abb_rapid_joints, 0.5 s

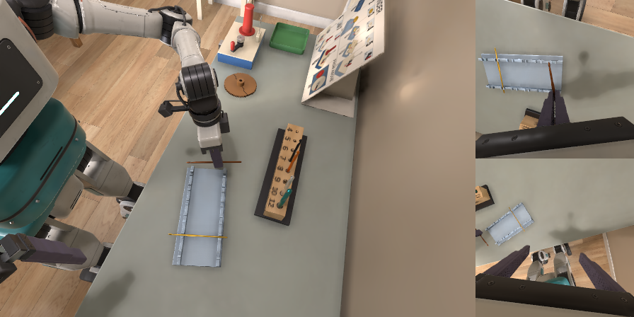R joints 118 67 -84 137 -60 97 -75, 280 -221 254, 4 9 -99, -52 -85 -10, 128. L joints 62 39 -62 111 -114 97 82, 463 143 80, 17 -10 -98, -32 94 -15, 4. Torso joints 344. Base. Camera 542 -174 678, -4 49 -87, 98 20 7
T_ROB_R: MoveAbsJ [118.0,67.1,-84.4,136.7,-59.8,97.0,-75.3], vmax, fine, tool0;
T_ROB_R: g_MoveTo 128.0;
T_ROB_L: MoveAbsJ [61.9,38.8,-62.0,111.0,-113.6,96.6,82.4], vmax, fine, tool0;
T_ROB_L: g_MoveTo 3.8;
Set_torso [343.9];
Set_base [0.0,0.0,0.0];

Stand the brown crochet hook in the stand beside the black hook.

T_ROB_L: MoveAbsJ [60.8,43.5,-51.2,100.3,-100.3,91.7,82.6], vmax, fine, tool0;
T_ROB_L: g_MoveTo 0.0;
Set_base [-0.1,0.0,0.0];
